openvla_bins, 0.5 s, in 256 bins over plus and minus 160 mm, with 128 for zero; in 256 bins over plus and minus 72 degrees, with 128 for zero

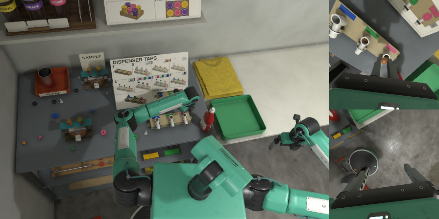R 561 183 1264, -10 52 85, 100 5 9, 110. L 117 14 1589, -12 45 89, 73 -57 38, 17. Base. Camera 1453, 10 -52 -85

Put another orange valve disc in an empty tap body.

128 128 128 128 128 128 255 137 131 133 129 128 128 33 128 128 128
